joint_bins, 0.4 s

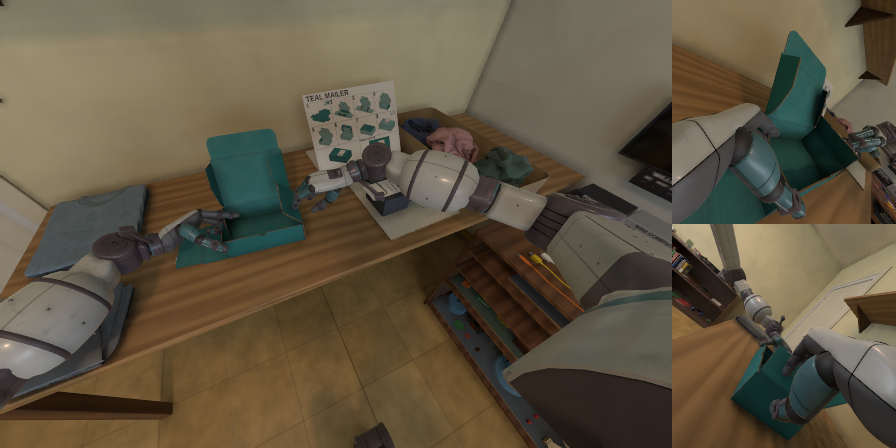R joints 71 56 -51 99 128 -46 -82, 705 -157 102, 24 53 -82, 4 83 55, 29, tips 22 23 153, 22 90 154, 8 55 92. L joints 71 45 -55 84 130 -44 -1, 744 83 64, -37 -86 -34, -92 38 4, 79, tips 21 7 153, 21 -130 153, 9 -54 93. Torso joints 403. Base. Camera 214 -34 592, 60 -27 -75, -42 -91 0

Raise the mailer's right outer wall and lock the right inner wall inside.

129 120 124 126 121 132 132 70 128 129 128 128 128 128 128 128 128 128 128 128 128 128 128 128 135 127 128 128 128 128 128 128 128 128 128 128 128 128
